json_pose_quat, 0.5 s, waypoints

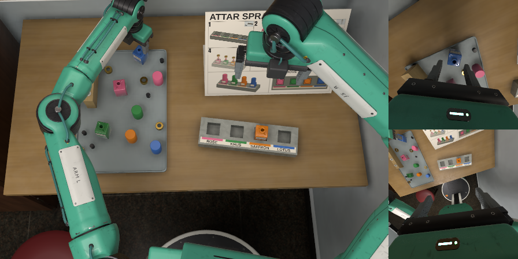R 490 -46 561, 0 1 -100, 0 -100 -1, 110. L 781 319 96, -1 0 -100, -45 -89 0, 54. Base. Camera 101 60 1344, 32 3 -95, 11 -99 0
{"right": {"position": [0.490, -0.046, 0.561], "rotation": [0.003, -1.000, 0.000, -0.002], "gripper": 0.110}, "left": {"position": [0.781, 0.319, 0.096], "rotation": [0.001, 0.973, -0.231, -0.005], "gripper": 0.054}, "base": [0.000, 0.000, 0.000]}

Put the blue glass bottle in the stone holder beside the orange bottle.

{"left": {"position": [0.782, 0.314, 0.044], "rotation": [0.000, 0.972, -0.235, -0.003]}}
